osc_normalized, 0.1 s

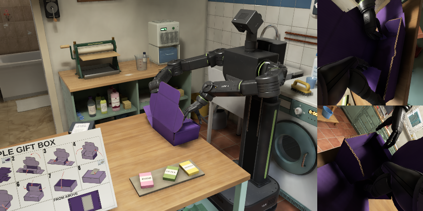R 594 -102 38, 25 0 -97, 0 100 0, 0, tips 14 32 104, 18 41 105, 3 42 105, -10 41 101, -22 41 91. L 519 86 85, 14 21 -97, -85 53 -1, 81, tips 13 11 103, 18 -89 104, 4 -89 105, -10 -90 102, -23 -87 87. Base. Camera 1286 1137 765, -44 -80 -41, -87 49 -3

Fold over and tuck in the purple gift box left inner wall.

[0.000, 0.000, 0.000, 0.000, 0.000, 0.000, 1.00, 0.000, 0.000, 0.000, -0.001, 0.001, -0.006, 0.000, 0.000, 0.000, 0.000, 0.000, 0.000, 0.000, 0.000, 0.000, -0.010, -0.014, -0.007, -0.010, -0.034, 0.087, -1.00, 0.000, 0.000, 0.000, 0.000, 0.000, 0.000, 0.000, 0.000, 0.000, 0.000, 0.000, 0.000, 0.000, 0.000, 0.000, 0.000, 0.000, 0.000]
